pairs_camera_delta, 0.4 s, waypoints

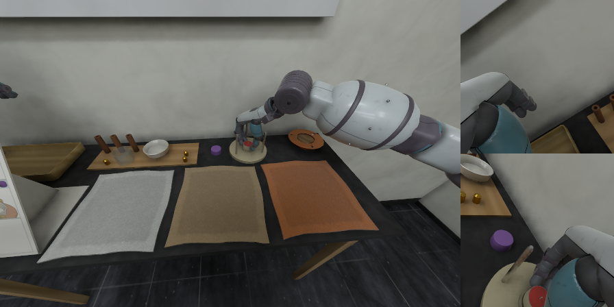R 66 -40 597, 0 74 67, -69 -49 53, 30, tips 22 31 153, 30 80 154, 6 82 154. L -597 -118 359, 0 74 67, 9 67 -74, 119, tips 21 13 152, 30 -130 154, 6 -130 154. Base. Head -5 42. Camera 411, 0 -74 -67

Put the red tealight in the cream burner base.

R: position x=+1 y=+4 z=+4 grip=-15 thumb thumb_x=+1 thumb_y=+9 thumb_z=-2 index index_x=+0 index_y=-7 index_z=-2 middle middle_x=+0 middle_y=-3 middle_z=-1
